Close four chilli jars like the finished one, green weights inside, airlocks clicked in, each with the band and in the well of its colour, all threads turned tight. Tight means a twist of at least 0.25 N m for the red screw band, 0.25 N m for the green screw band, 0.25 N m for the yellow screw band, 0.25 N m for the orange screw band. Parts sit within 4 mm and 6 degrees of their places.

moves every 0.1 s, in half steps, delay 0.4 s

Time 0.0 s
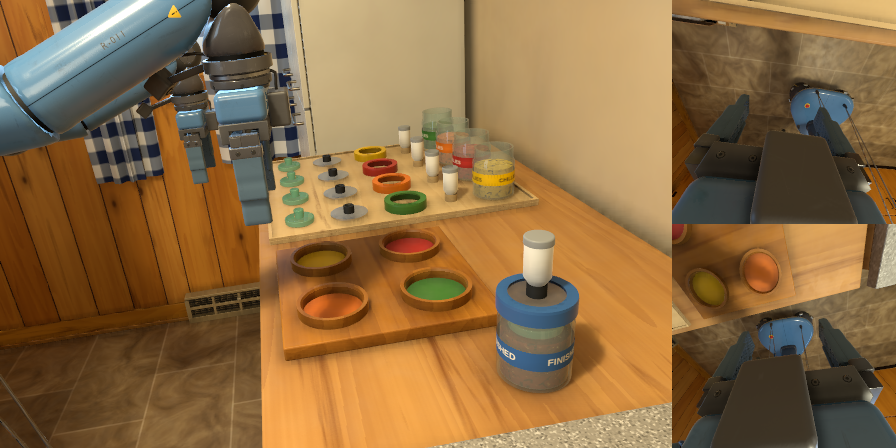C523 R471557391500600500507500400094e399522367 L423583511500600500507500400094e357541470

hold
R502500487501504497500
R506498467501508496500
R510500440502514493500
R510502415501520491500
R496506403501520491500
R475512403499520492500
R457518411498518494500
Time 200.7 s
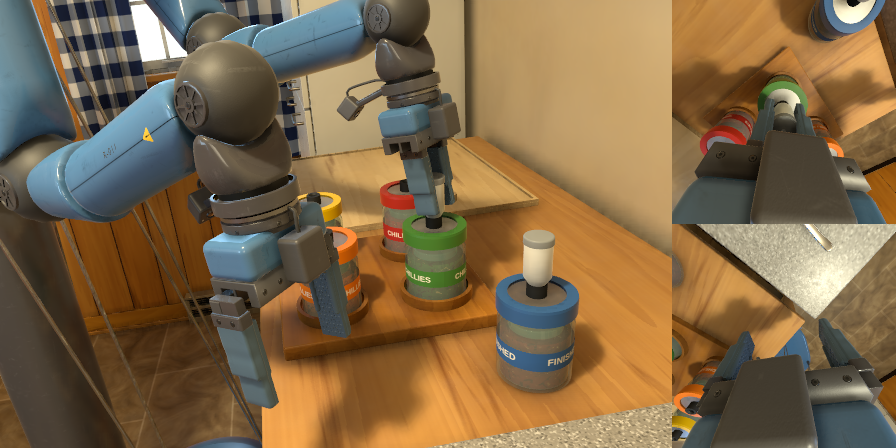C523 R483577343512599492443500418094e413543391 L522570407514598488437500422028e452519464

L500496500
L500476500
L501452502500498500500
L502436512500496500500
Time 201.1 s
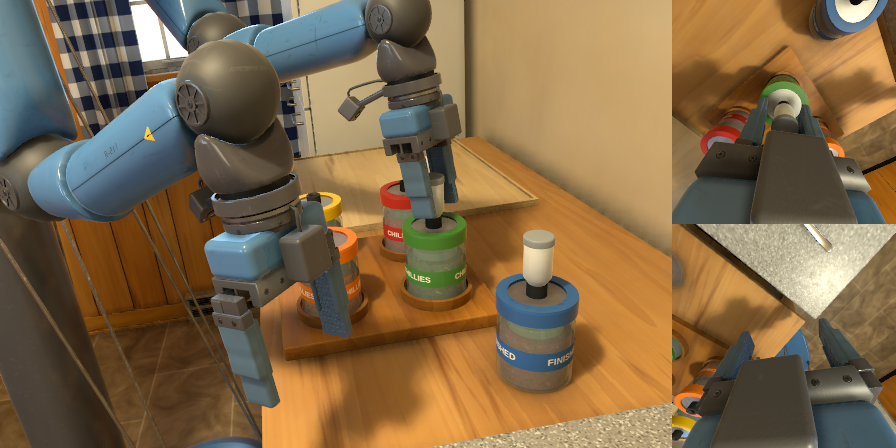C523 R483577344512599492443500418094e413543391 L522570407514598489437500422045e452519463

L504432532500494500500
L508454563500488500500
L510484591501482502500
L512508603501480502500
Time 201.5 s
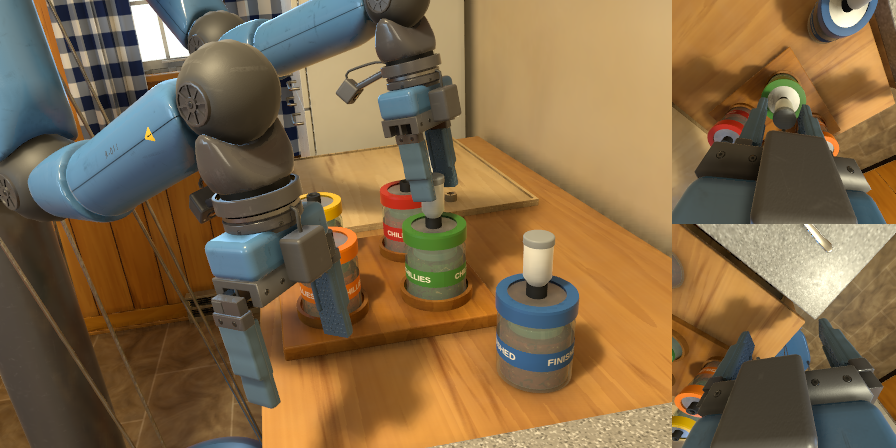C523 R483577343512599492443500418094e413543391 L523561408514598489438500421045e453518463

L514520603500478500503
L513526601502478499500
L513526599502480499500
L511526599500480500500
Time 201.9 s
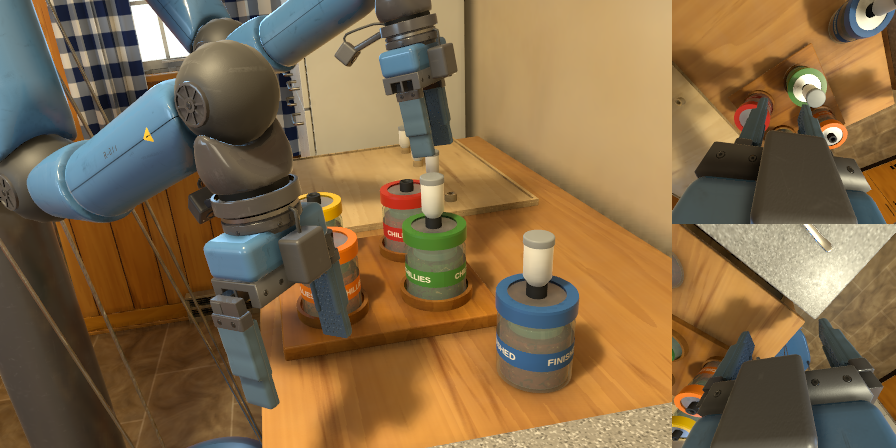C523 R483577343512599492443500418094e413543391 L525555426515598491448500415045e452523472

L511526599500480500500
L513526601500480500500
L513526601500478500500
L513526601502478499500
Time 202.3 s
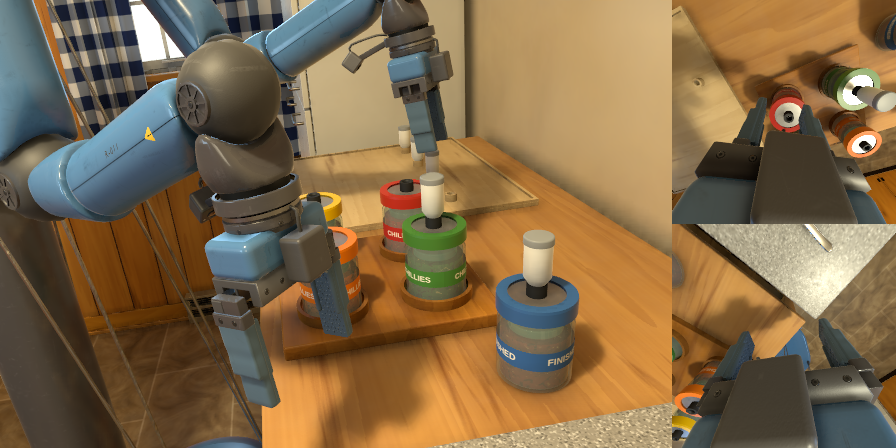C523 R483577343512599492443500418094e413543391 L528561448517598493463500407048e449529483

L513526601502480499503
L513524599500480500500
L511524599500480500500
L511526599502480499500
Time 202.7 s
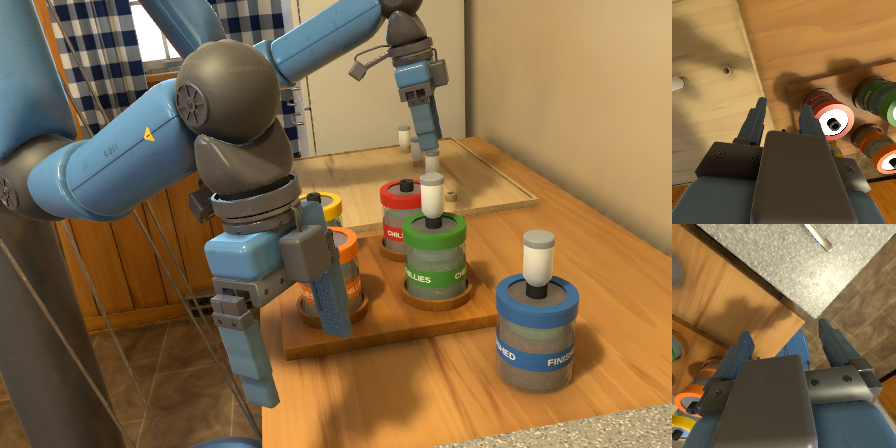C523 R483577344512599492443500418094e413543391 L531567471517598496478500402048e446532492

L513526601502480499500
L513524601500480500500
L513524599500478500500
L512526595502480499500
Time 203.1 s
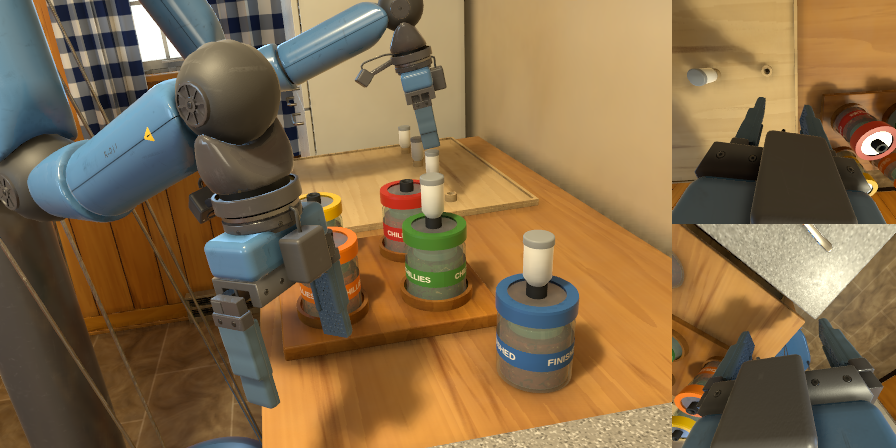C523 R483577343512599492443500418094e413543391 L534573493518598499494500400051e445533499

L510526589502482499500
L507522567500486500500
L505518542500490500500
L502510520
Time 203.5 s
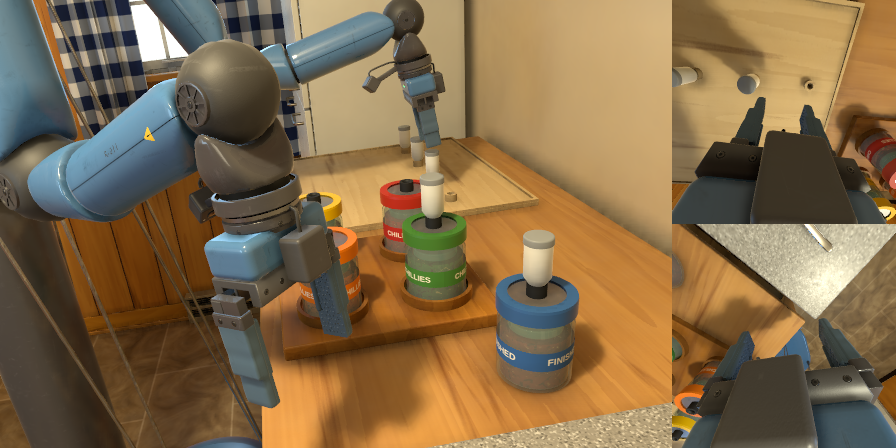C523 R483577344512599492443500418094e413543391 L537579516518598501509500400051e447532507

hold
hold
hold
L500500500
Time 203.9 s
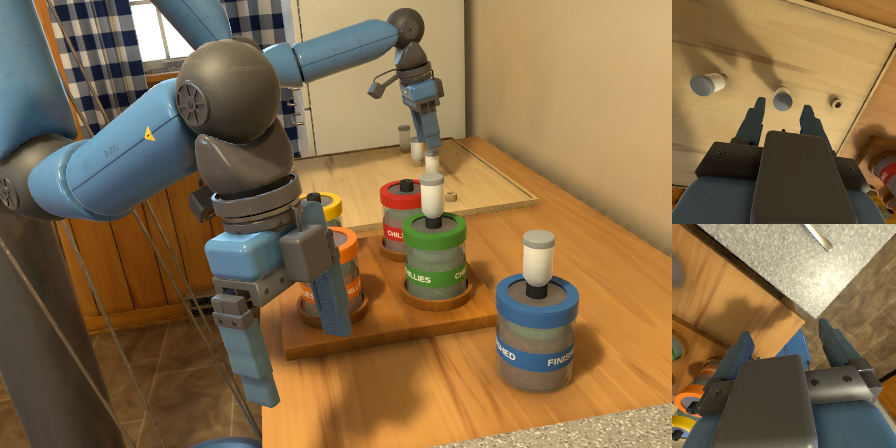C523 R483577344512599492443500418094e413543391 L538583526517598503517500402051e449530510

L504510501
L508528499
L508542498
L506550498
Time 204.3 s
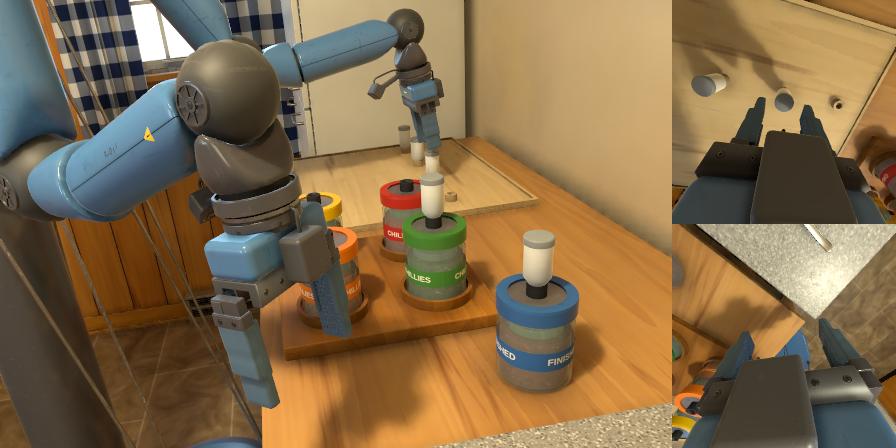C523 R483577343512599492443500418094e413543391 L538583526517598503517500401051e449531510

L504548501
L502538499
L500524500
L498510501
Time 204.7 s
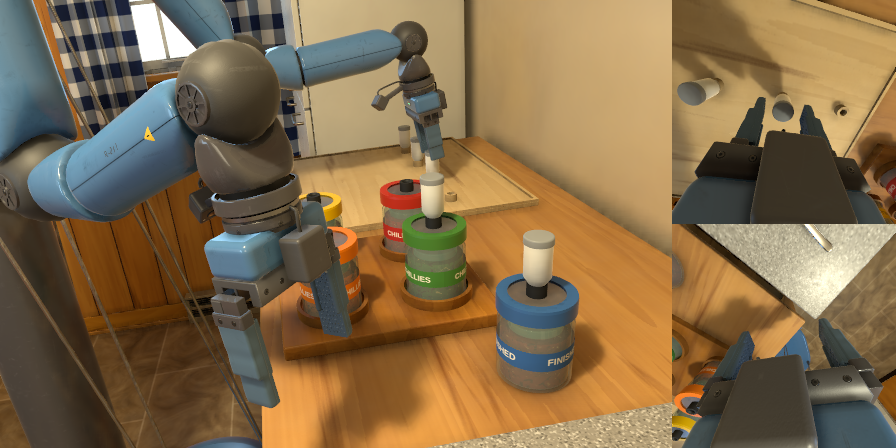C523 R483577343512599492443500418094e413543391 L540593526517598503517500401051e451530510

hold
L500500500
L500500500500500500467
hold
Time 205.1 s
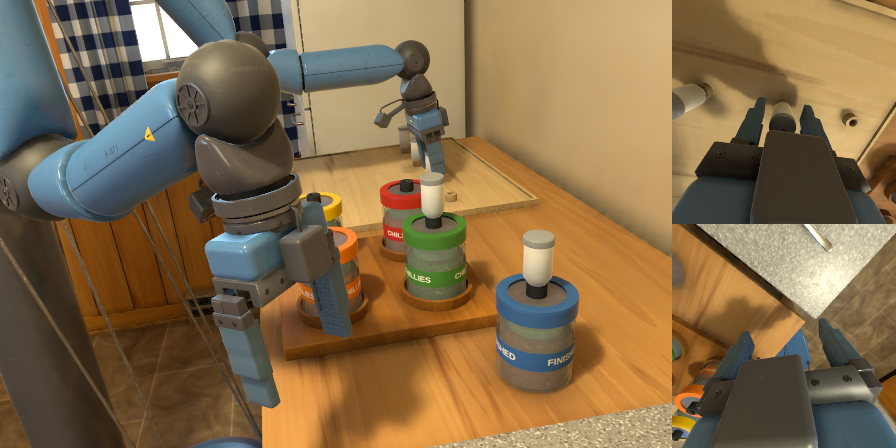C523 R483577344512599492443500418094e413543391 L540598526517598503517500401051e451529511

hold
hold
hold
hold
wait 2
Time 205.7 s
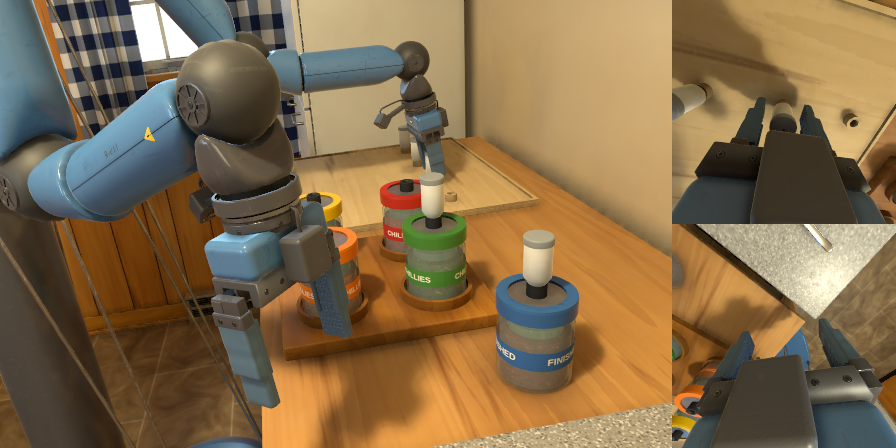C523 R483577344512599492443500418094e413543391 L540598526517598503517500401040e451529511

L499486498
L498466494500502500500
L490450476500506500500
L477444447500512500500
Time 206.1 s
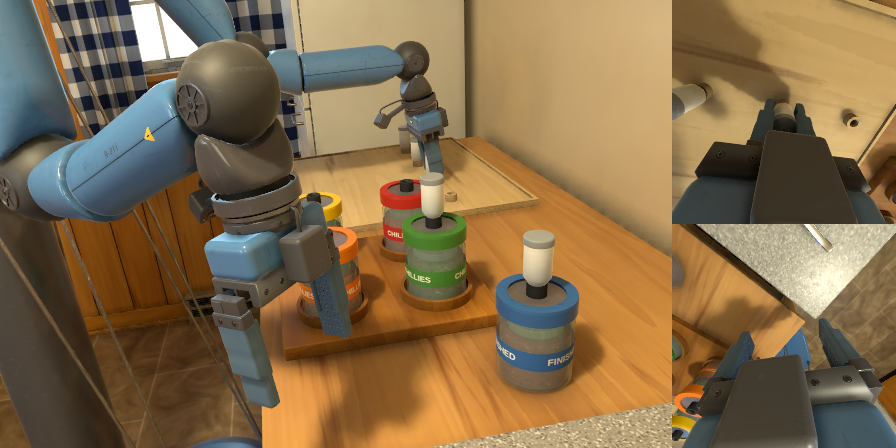C523 R483577343512599492443500418094e413543391 L540598526517598503517500401029e451529511

L467450424501518502500
L464462413501522502500
L462470407500522500500
L462474407498522501500
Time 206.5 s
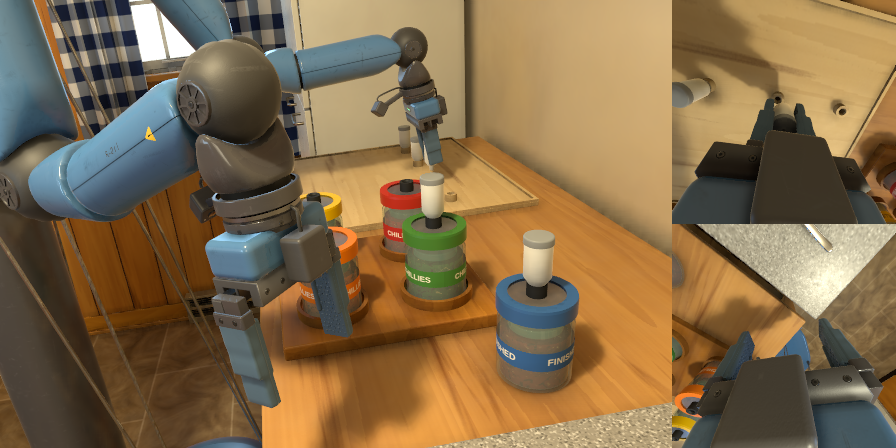C523 R483577344512599492443500418094e413543391 L537588520518598502512500401028e447532508

L462476407498522501500
L460476408500524500500
L460474408500524500500
L462474407499522503500
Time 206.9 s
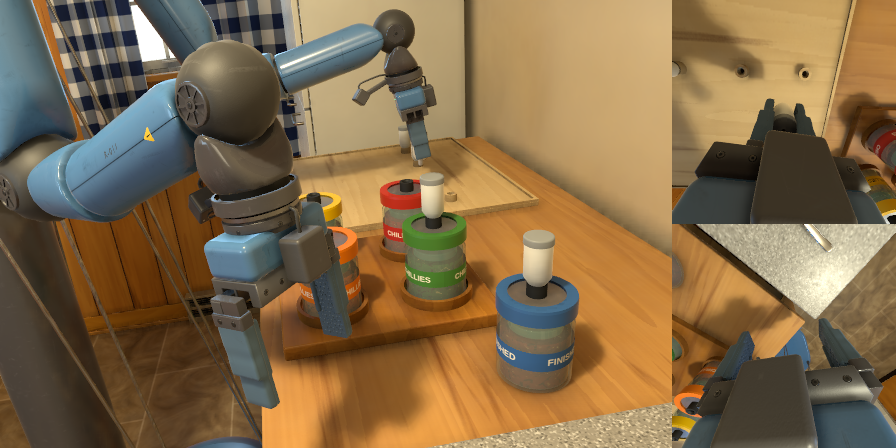C523 R483577343512599492443500418094e413543391 L529580500518598500496500400028e440536502

L461476405499522503500
L462474407500522500500
L462474407500522500500
L460474408498522501500
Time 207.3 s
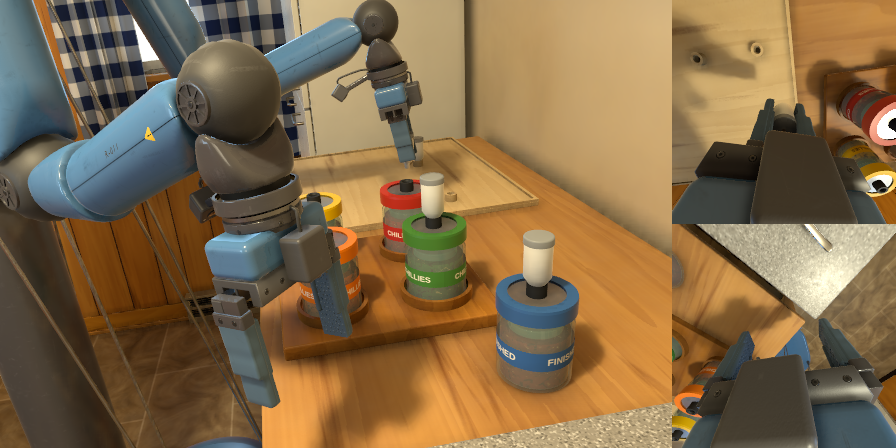C523 R483577344512599492443500418094e413543391 L520575479517598497478500402028e434538496

L460474408498524501500
L462474407498524501500
L462474407500522500500
L462474407500522500500
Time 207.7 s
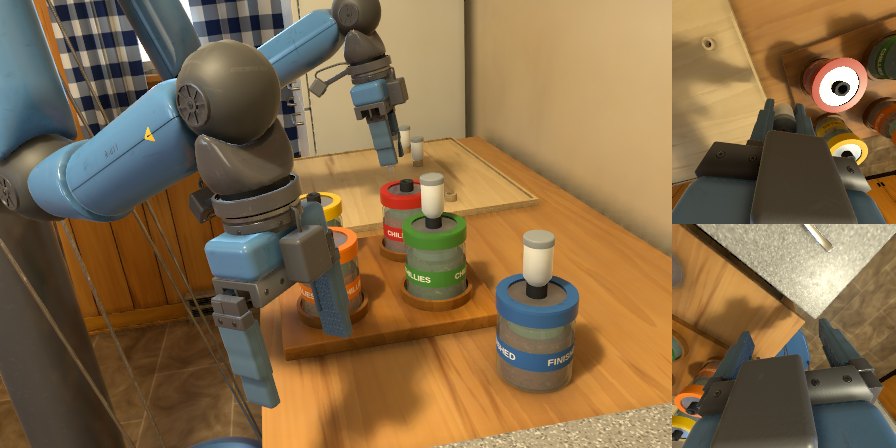C523 R483577343512599492443500418094e413543391 L511569458516598494462501408028e432538491

L462474407498522501500
L462474409499522503500
L461476410501522502500
L460478408500522500500
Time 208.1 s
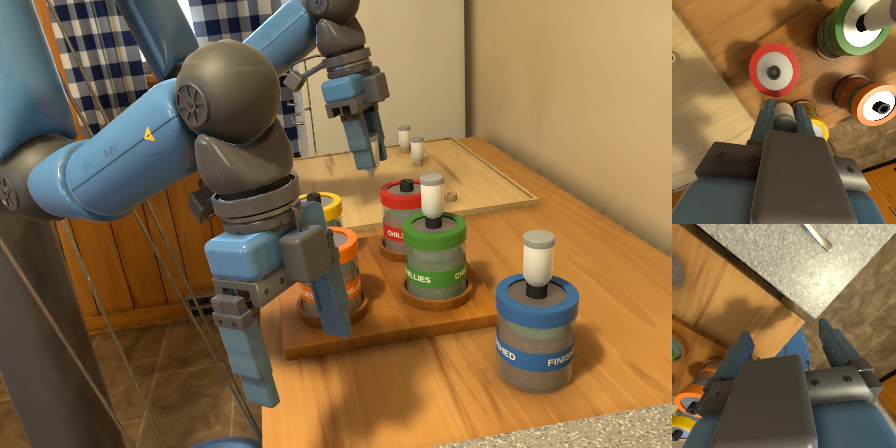C523 R483577344512599492443500418094e413543391 L503563438515598491446501416028e432536483

L462492409498522501500
L465514417498522501500
L471530436500516500500
L483536461499510498500
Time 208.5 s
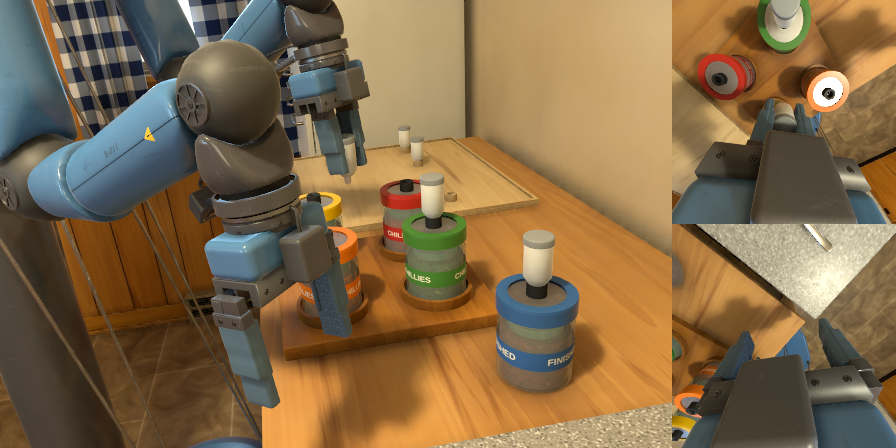C523 R483577344512599492443500418094e413543391 L494558417513599489432501426028e434533474

L493530483
L497514497
hold
hold
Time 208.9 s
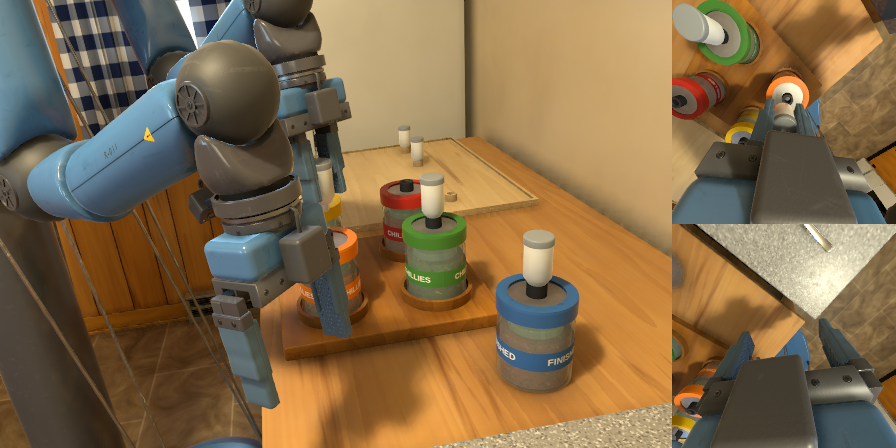C523 R483577343512599492443500418094e413543391 L488563402512599488424501435028e432531468

hold
L500510500499500503500
L501522502
L499522503
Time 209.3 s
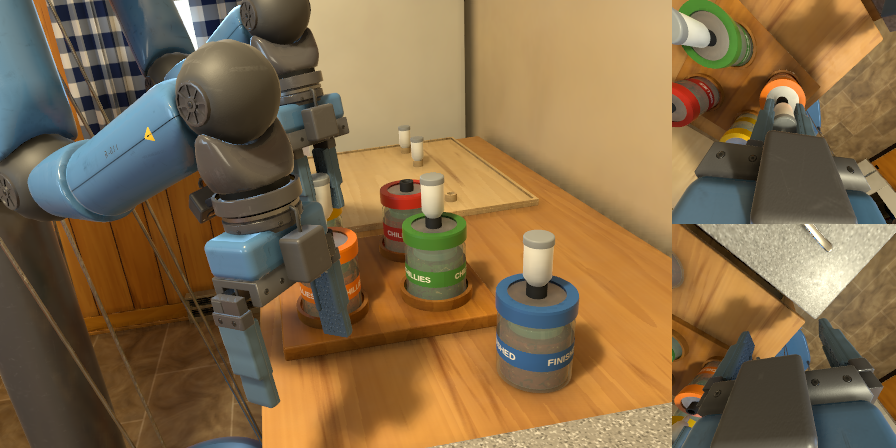C523 R483577344512599492443500418094e413543391 L487565402512598487423501436028e432532468

L499514503
L500508500
hold
hold
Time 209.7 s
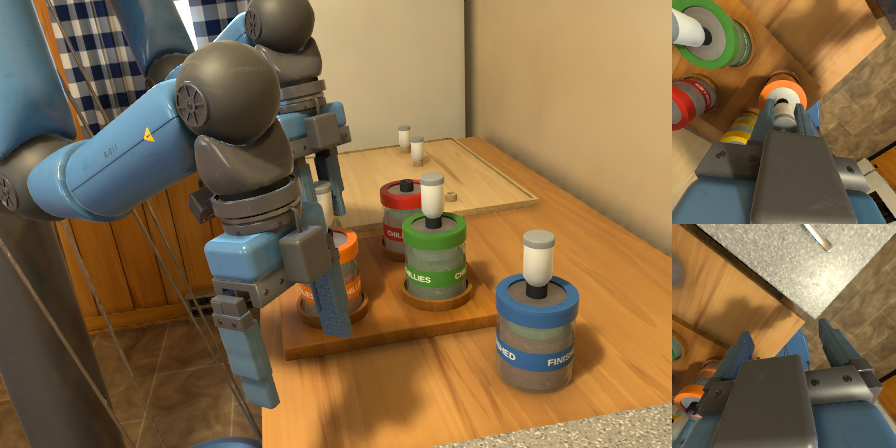C523 R483577343512599492443500418094e413543391 L487569402511599486423499436028e431532469

L498506501
L499512503
L499518503
L499524503
L497530503
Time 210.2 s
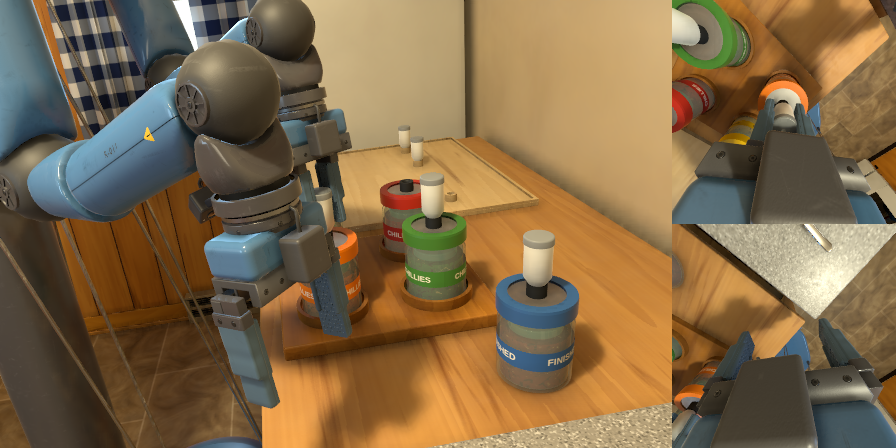C523 R483577343512599492443500418094e413543391 L487570402511598486423499436028e431532469

L497534503
L497536503
hold
hold
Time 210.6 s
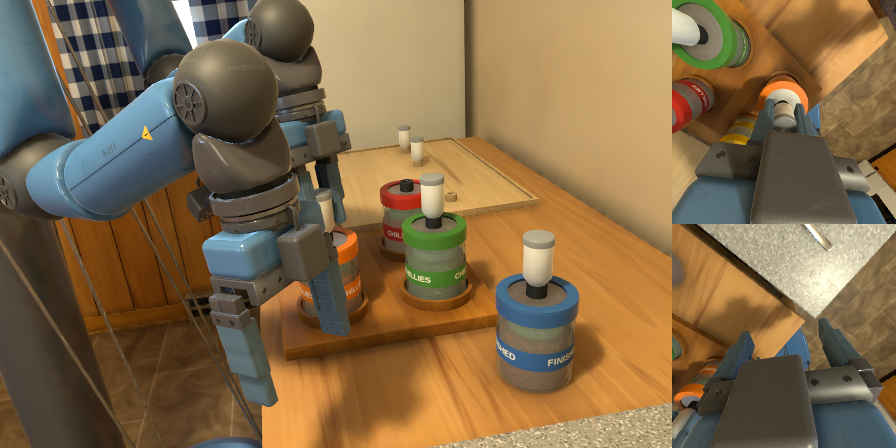C523 R483577344512599492443500418094e413543391 L487570402512598485423499436028e431532470

L497518503
L499504503503500503517
L499500503
hold
hold
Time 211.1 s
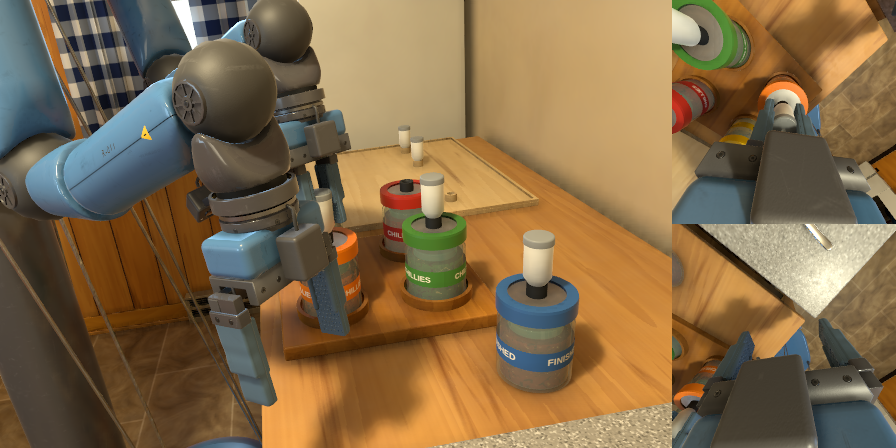C523 R483577344512599492443500418094e413543391 L487570402512598485423500436028e431533470

hold
hold
L499496498
L499476498
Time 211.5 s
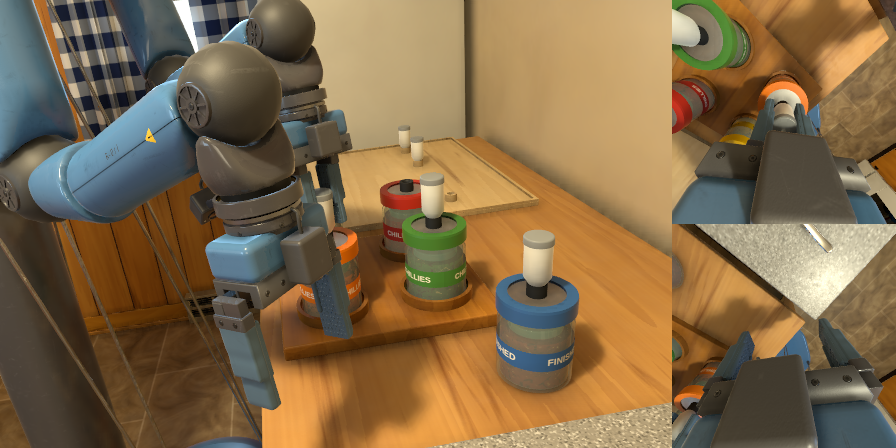C523 R483577343512599492443500418094e413543391 L487570402511598486423499436037e431533470

L501452502
L506436511494498496500
L510432526491494492500
L521452558491486490500
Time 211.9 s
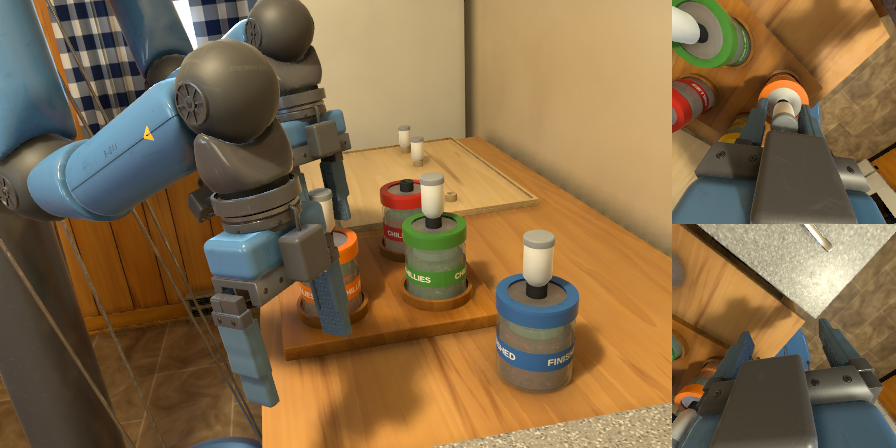C523 R483577343512599492443500418094e413543391 L487569402511598486423499436045e431532469

L530476587491480490500
L532500599494476496500
L532514601500476500500
L532520601503476501500
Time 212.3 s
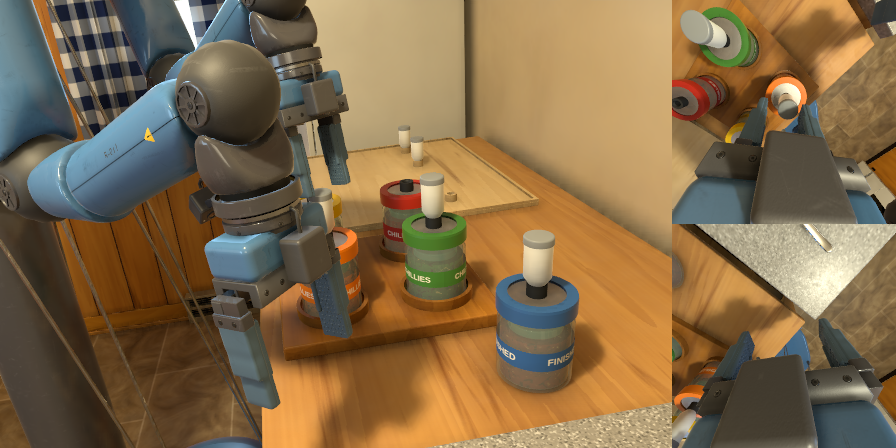C523 R483577343512599492443500418094e413543391 L489556406515597482426500433045e431533472

L530522602503476503503
L530522602503476503500
L530520602503476501500
L530520602503476501500
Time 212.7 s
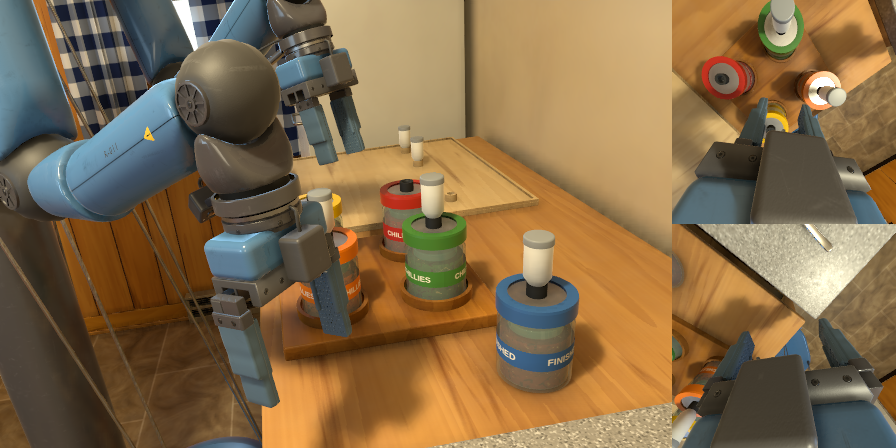C523 R483577344512599492443500418094e413543391 L496556429521596482439499421045e428538484

L529520602503476501500
L530520600503476501500
L530520600503476501500
L530520602501476504500
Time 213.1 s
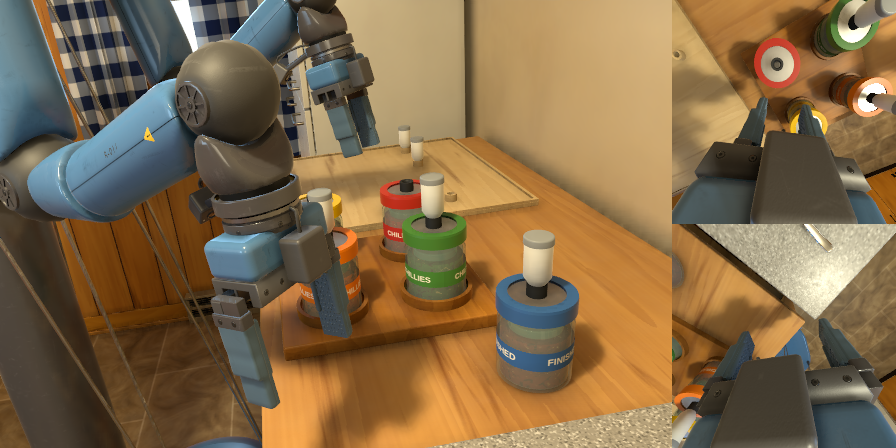C523 R483577343512599492443500418094e413543391 L503561451522597488455499411048e426540492

L530520600501476504500
L530520600503476501500
L530518602503476501500
L530518602501476502500
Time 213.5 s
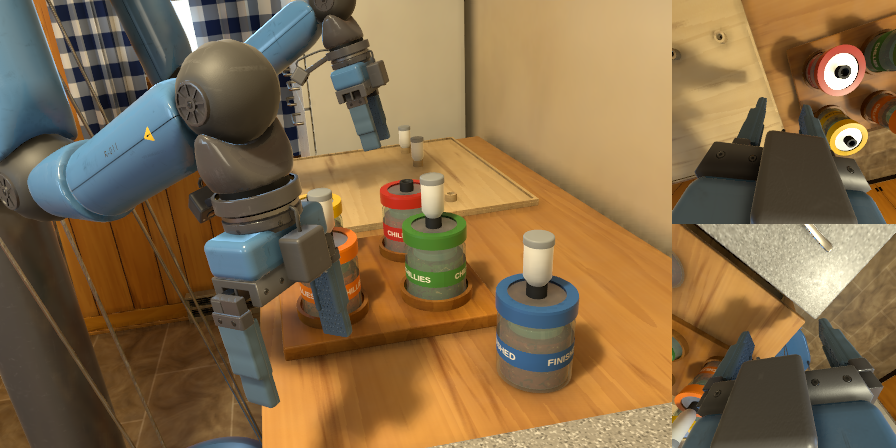C523 R483577344512599492443500418094e413543391 L510565474522597493472499404048e426540497

L530520602501476502503
L530520600503476501500
L530518600503476501500
L530518600501476502500
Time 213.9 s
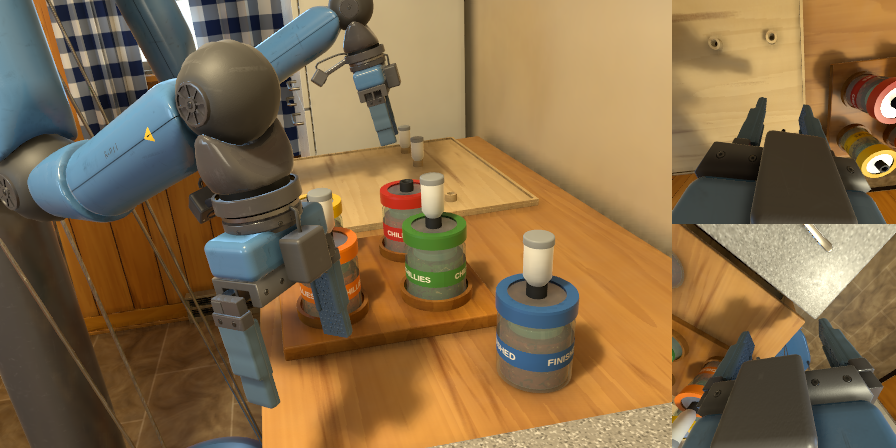C523 R483577343512599492443500418094e413543391 L517570497521598497490499400048e430539502

L530518600501476502500
L530520600501476502500
L530520600501478502500
L529520598501478502500
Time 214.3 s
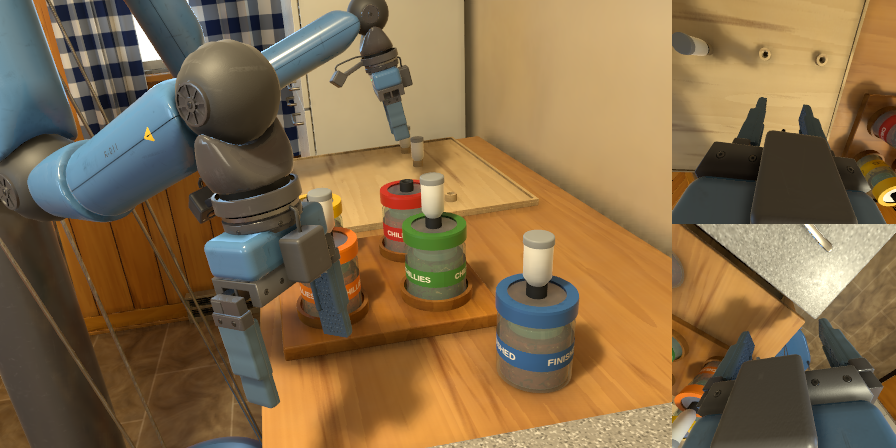C523 R483577343512599492443500418094e413543391 L524574519519598501509499400051e437537508

L527520590501478502500
L519520567502484499500
L513518542502490499500
L506510519
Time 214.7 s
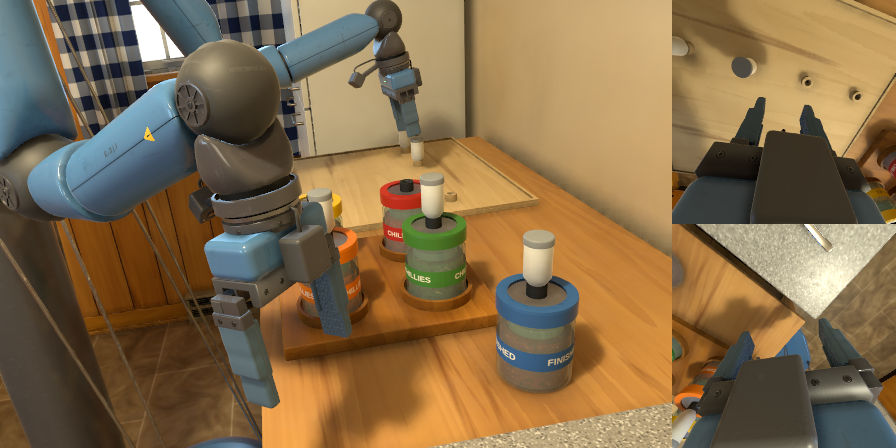C523 R483577344512599492443500418094e413543391 L530579542517598504526499404051e446531517

L501500504500498500500
L499498498
hold
L500504500
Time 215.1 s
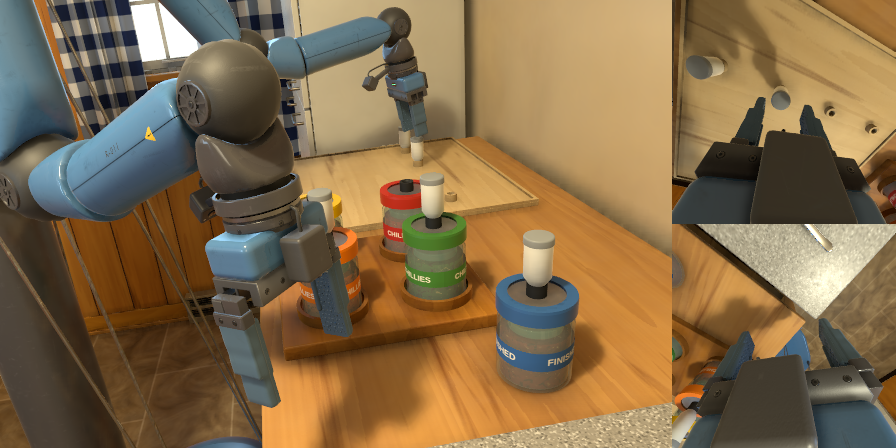C523 R483577344512599492443500418094e413543391 L534584555515599506537500407051e451527521

L504516501501500497500
L506532500
L506544500
L504548501
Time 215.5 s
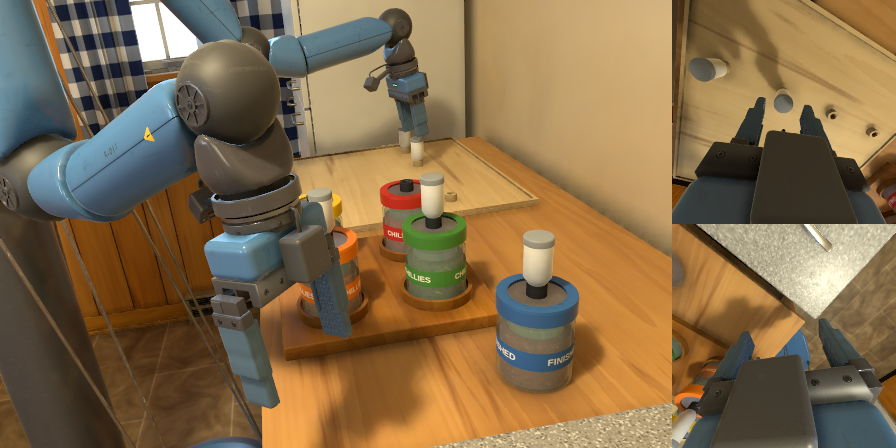C523 R483577343512599492443500418094e413543391 L534584555516599506537500407051e451527521

L503544501
L500534500
L500516500
hold
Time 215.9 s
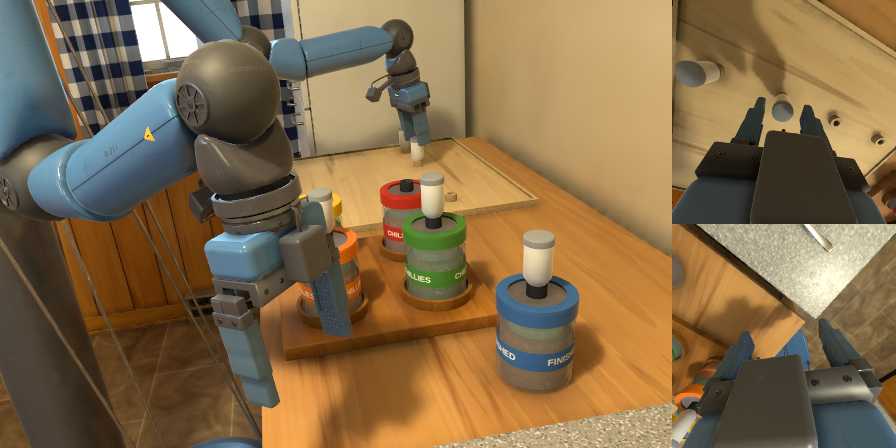C523 R483577344512599492443500418094e413543391 L536591555516598506537500407051e452527522

hold
L498500501500500500467
hold
hold
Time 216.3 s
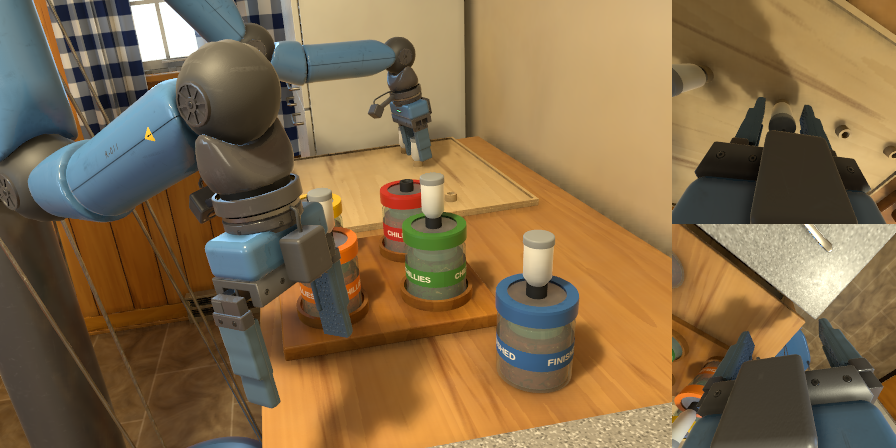C523 R483577344512599492443500418094e413543391 L536598555517598506537500407051e453526522

hold
hold
hold
L499496498
L500478494500502500500
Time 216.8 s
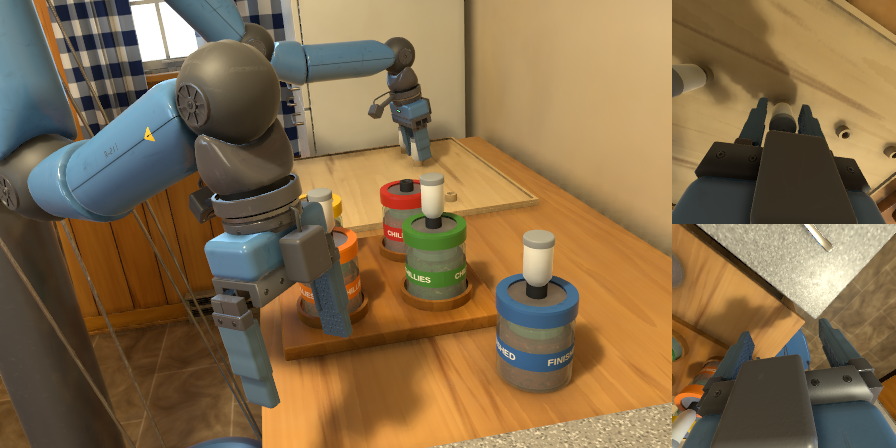C523 R483577344512599492443500418094e413543391 L536598555517598506537500407032e453526522

L497460484500504500500
L493458452500510500500
L487462420500516500500
L484466404500520500500
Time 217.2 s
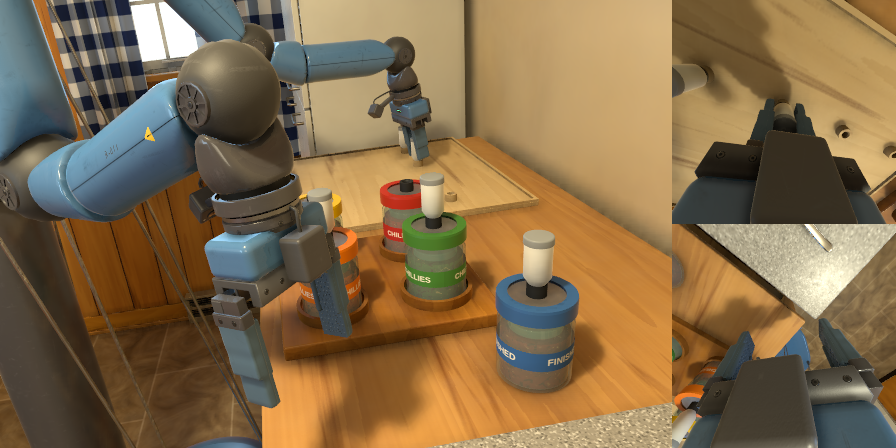C523 R483577344512599492443500418094e413543391 L536596555517598507537500407028e452526522

L483472402500522500500
L485474400500522500500
L485474402498522501500
L483474402499522503500
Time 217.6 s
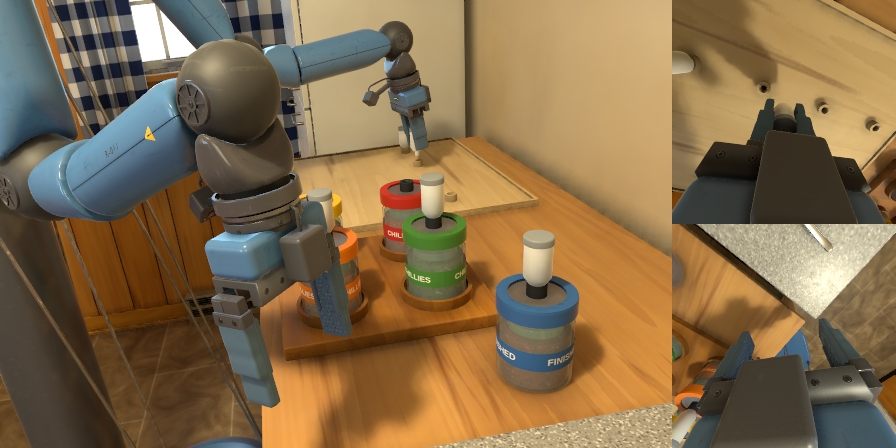C523 R483577343512599492443500418094e413543391 L533587540518598505526500404028e446532515

L483476402501522502500
L485474402500522500500
L485474402498522501500
L483474402498522501500
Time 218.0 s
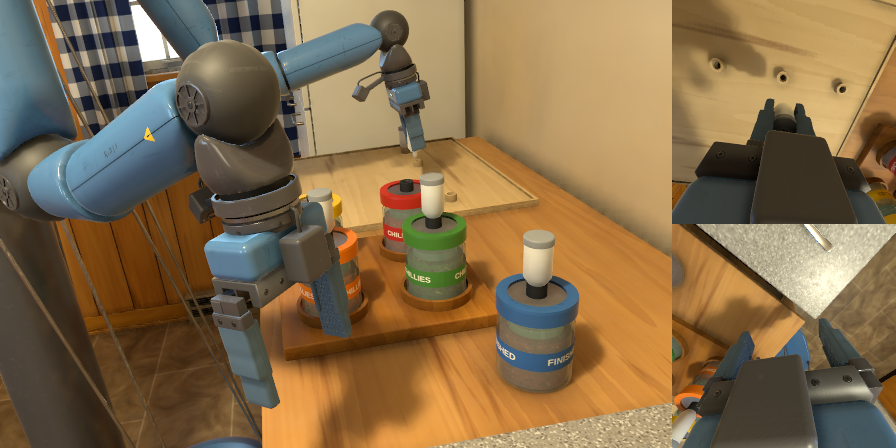C523 R483577344512599492443500418094e413543391 L530581518518598502510500400028e441535507

L483474402500522500500
L483474402500522500500
L483474402498520501500
L485474402498520501500
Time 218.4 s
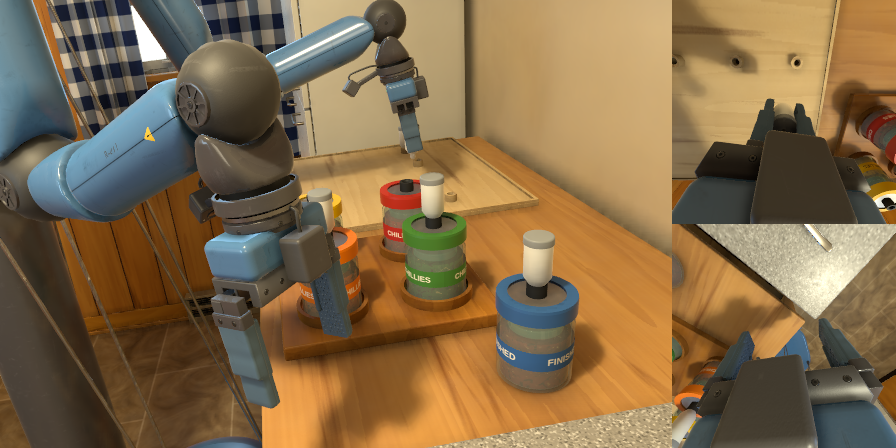C523 R483577343512599492443500418094e413543391 L526575496518598499492501400028e438536500

L485474402500522500500
L483472402500522500500
L483474402498522501500
L484480404498522501500
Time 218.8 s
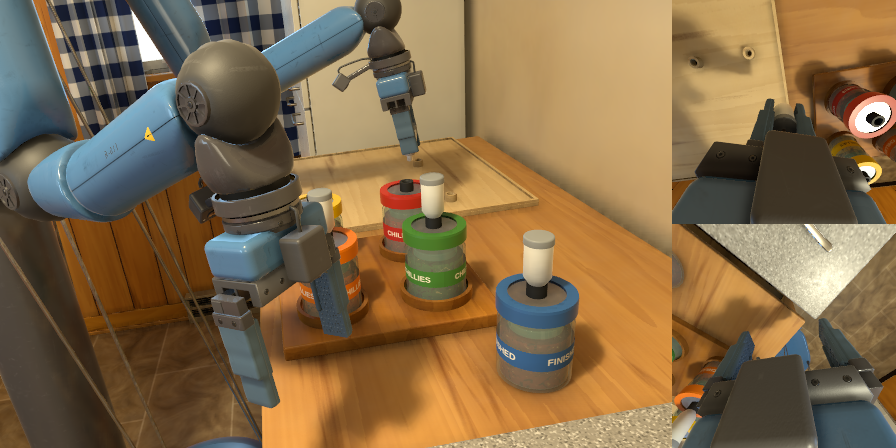C523 R483577344512599492443500418094e413543391 L522570474517598496476501403028e438536494

L486488412500520500500
L489500434500514500500
L493508458498508501500
L496508480498504501500
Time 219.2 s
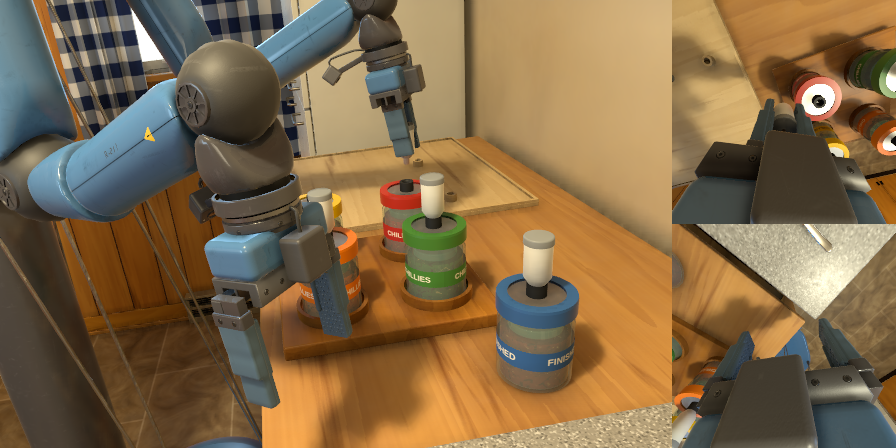C523 R483577343512599492443500418094e413543391 L519564452517598493460501408028e440534486

hold
hold
hold
hold
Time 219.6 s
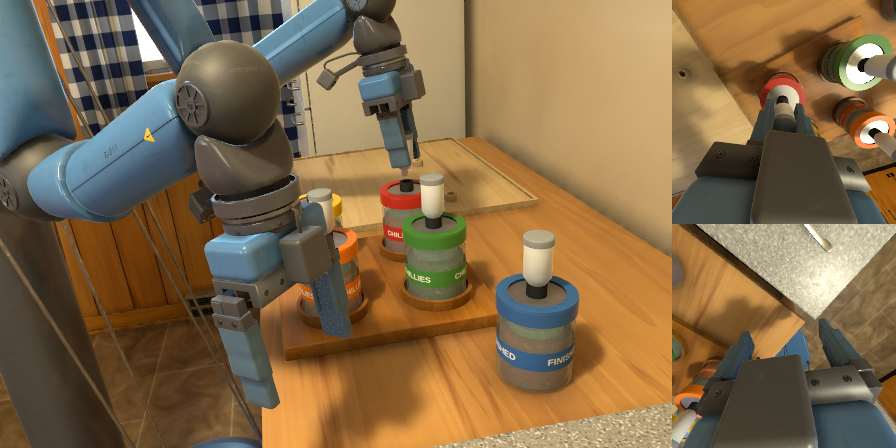C523 R483577343512599492443500418094e413543391 L517565441516598492453500412028e441533482

hold
L503506501
L503514503500502500500
L501516504
L501514502500500500500
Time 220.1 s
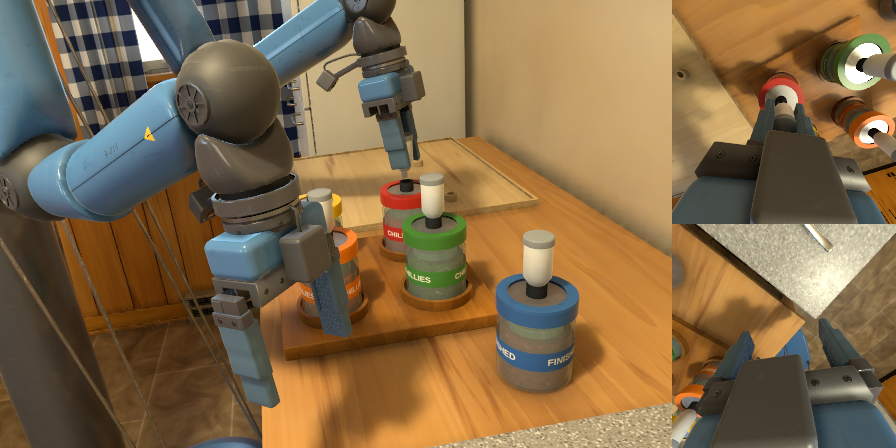C523 R483577344512599492443500418094e413543391 L517565441516598492453500412028e441533482

L500512500
L499510498
L499506498
hold
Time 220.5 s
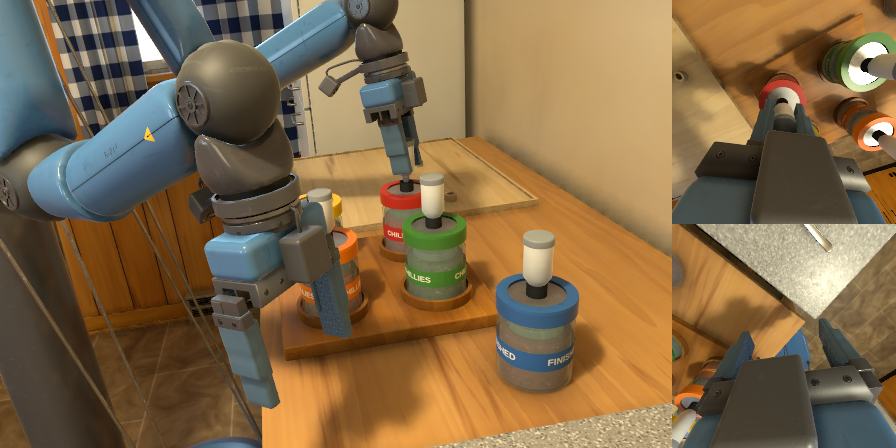C523 R483577343512599492443500418094e413543391 L517568442516598492452500412028e441533483

hold
L498506501
L498512501
L498518501
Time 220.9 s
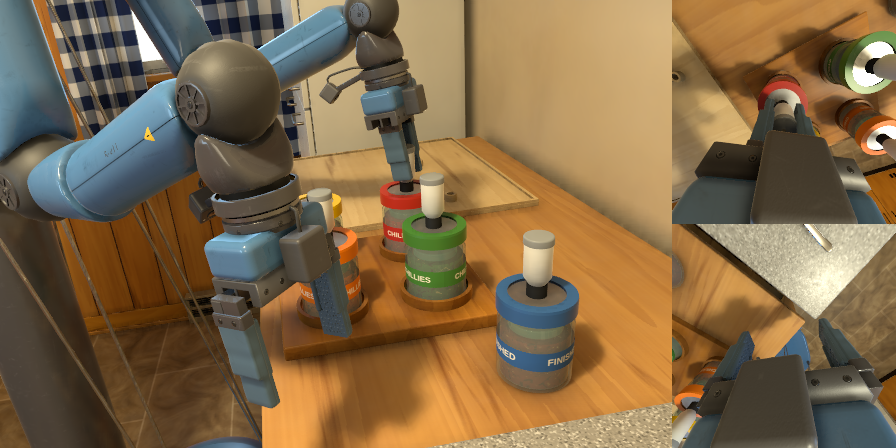C523 R483577344512599492443500418094e413543391 L518570442516598492453500412028e440533483

L498524501
L496530501
L496536501
hold
hold
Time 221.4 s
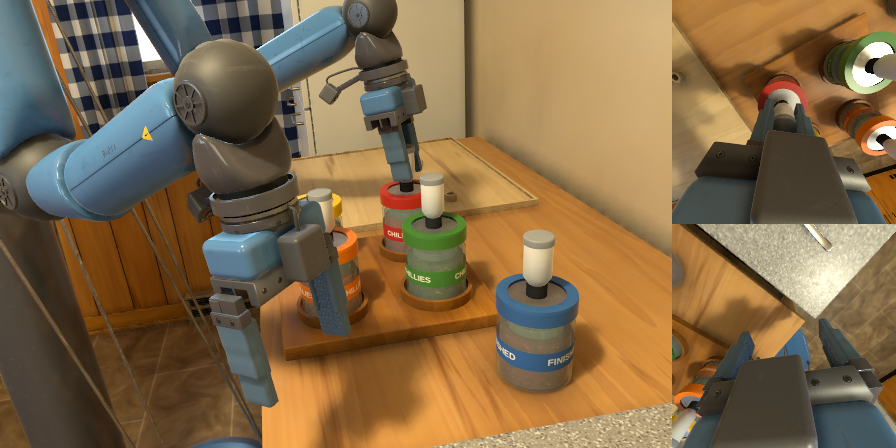C523 R483577344512599492443500418094e413543391 L518570442517598491453500412028e440533483

L494536502
hold
L494532502
L496518501
L498506501502500506517
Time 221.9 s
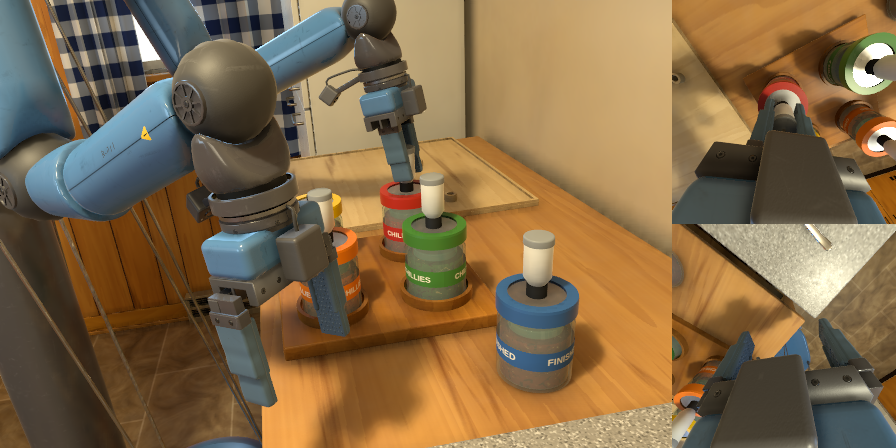C523 R483577344512599492443500418094e413543391 L518570442518598491453500412028e440533483

L498502501
hold
hold
hold
hold
